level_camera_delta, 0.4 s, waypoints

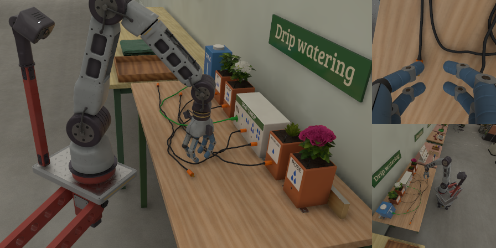R 68 703 1090, -2 100 2, 79 0 62, 28, tips 19 -22 147, 18 22 146, -18 22 146, -18 -22 146. Base. Camera 777, 2 47 88, 100 -4 0

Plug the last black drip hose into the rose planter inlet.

R464524499501518501499t500500500i500500500m500500500r500499500 B500500500
